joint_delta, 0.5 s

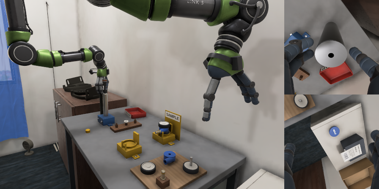R joints 9 48 38 -6 -112 -10, 705 -327 240, 24 -3 -97, 97 1 24, 126, tips 0 -75 146, 12 74 147, -12 74 147. L joints 22 -6 104 -25 -66 -139, 434 411 159, 0 0 -100, 51 86 0, 62, tips 0 40 146, 12 -39 146, -12 -39 147. Torso joints 771. Base. Camera 354 -679 366, 29 93 -21, 96 -29 1

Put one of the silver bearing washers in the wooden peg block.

R500499502500499500500 L471441688544389406473t500487499i500511500m500512499 B500500500
